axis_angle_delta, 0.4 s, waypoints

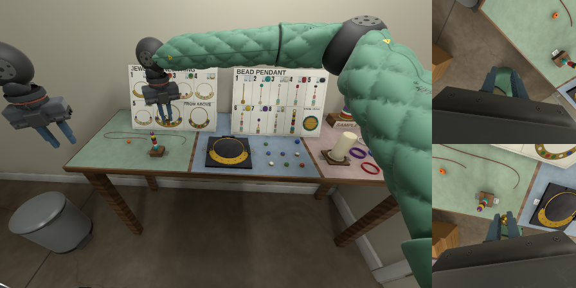R 636 257 165, 0 0 -100, 51 -86 0, 14. L 453 501 180, 0 0 -100, 56 -83 0, 30. Head 7 41. Camera 144 17 489, 75 9 -66, 12 -99 0

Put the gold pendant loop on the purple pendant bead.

right position: -1.8 6.4 -0.9; rotation: 0.87 -0.48 0.09 0.4; gripper: 0.8
left position: 0.0 0.0 0.0; rotation: -0.07 -0.90 -0.44 0.1
